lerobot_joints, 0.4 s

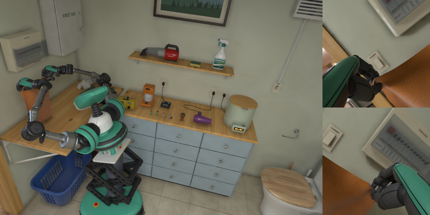R joints 143 41 -81 99 63 -74 57, 595 -90 1262, 61 8 -79, 79 8 61, 0, tips 17 44 121, 22 59 126, 4 56 124, -12 53 122, -28 55 109. L joints 150 44 -87 104 63 -80 62, 576 128 1260, 61 3 -79, -79 -3 -61, 0, tips 16 -44 122, 20 -59 126, 3 -56 125, -13 -50 122, -27 -53 110. Torso joints 138. Base. Camera -640 1120 2011, 21 -83 -52, -95 -30 10
{"right_j1.pos": 143.1, "right_j2.pos": 40.8, "right_j3.pos": -80.8, "right_j4.pos": 99.2, "right_j5.pos": 63.4, "right_j6.pos": -73.7, "right_j7.pos": 56.9, "right_grip.pos": 0, "right_thumb_x.pos": 17.0, "right_thumb_y.pos": 44.4, "right_thumb_z.pos": 121.5, "right_index_x.pos": 21.7, "right_index_y.pos": 58.8, "right_index_z.pos": 125.6, "right_middle_x.pos": 3.7, "right_middle_y.pos": 55.5, "right_middle_z.pos": 123.7, "right_ring_x.pos": -12.3, "right_ring_y.pos": 53.1, "right_ring_z.pos": 121.6, "right_little_x.pos": -28.0, "right_little_y.pos": 55.3, "right_little_z.pos": 109.2, "left_j1.pos": 149.7, "left_j2.pos": 44.0, "left_j3.pos": -86.5, "left_j4.pos": 103.9, "left_j5.pos": 62.9, "left_j6.pos": -80.2, "left_j7.pos": 62.3, "left_grip.pos": 0, "left_thumb_x.pos": 16.0, "left_thumb_y.pos": -43.5, "left_thumb_z.pos": 122.2, "left_index_x.pos": 20.2, "left_index_y.pos": -58.6, "left_index_z.pos": 126.0, "left_middle_x.pos": 3.3, "left_middle_y.pos": -56.3, "left_middle_z.pos": 125.4, "left_ring_x.pos": -12.5, "left_ring_y.pos": -50.5, "left_ring_z.pos": 121.7, "left_little_x.pos": -27.4, "left_little_y.pos": -52.8, "left_little_z.pos": 109.6, "t1.pos": 138.3, "forward.pos": 0.0, "left.pos": 0.0, "turn_left.pos": 0.0}

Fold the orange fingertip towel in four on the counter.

{"right_j1.pos": 145.3, "right_j2.pos": 40.7, "right_j3.pos": -79.9, "right_j4.pos": 100.2, "right_j5.pos": 62.0, "right_j6.pos": -74.3, "right_j7.pos": 58.0, "right_grip.pos": 0, "right_thumb_x.pos": 17.2, "right_thumb_y.pos": 55.1, "right_thumb_z.pos": 116.6, "right_index_x.pos": 20.3, "right_index_y.pos": 46.4, "right_index_z.pos": 121.2, "right_middle_x.pos": 4.7, "right_middle_y.pos": 53.5, "right_middle_z.pos": 122.7, "right_ring_x.pos": -12.3, "right_ring_y.pos": 52.1, "right_ring_z.pos": 121.6, "right_little_x.pos": -28.0, "right_little_y.pos": 54.3, "right_little_z.pos": 109.2, "left_j1.pos": 151.4, "left_j2.pos": 45.4, "left_j3.pos": -84.8, "left_j4.pos": 105.3, "left_j5.pos": 61.7, "left_j6.pos": -80.8, "left_j7.pos": 61.7, "left_grip.pos": 0, "left_thumb_x.pos": 17.4, "left_thumb_y.pos": -56.9, "left_thumb_z.pos": 116.4, "left_index_x.pos": 20.2, "left_index_y.pos": -45.8, "left_index_z.pos": 121.3, "left_middle_x.pos": 4.4, "left_middle_y.pos": -51.4, "left_middle_z.pos": 122.2, "left_ring_x.pos": -12.5, "left_ring_y.pos": -51.3, "left_ring_z.pos": 121.7, "left_little_x.pos": -27.4, "left_little_y.pos": -52.7, "left_little_z.pos": 109.7, "t1.pos": 138.2, "forward.pos": 0.2, "left.pos": 0.2, "turn_left.pos": 0.0}
